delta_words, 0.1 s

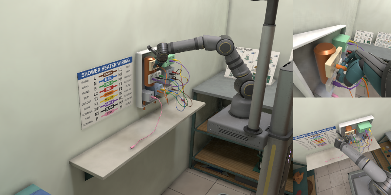R 56 477 1699, -48 79 38, 62 0 78, 1, tips 13 30 89, 15 48 91, 5 38 53. Base. Camera 835, 0 37 93, 100 -1 0

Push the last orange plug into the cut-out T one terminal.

R left 6 down 1 away 4 cw 2 close 1t505517490i504483488m500500500 B500500500
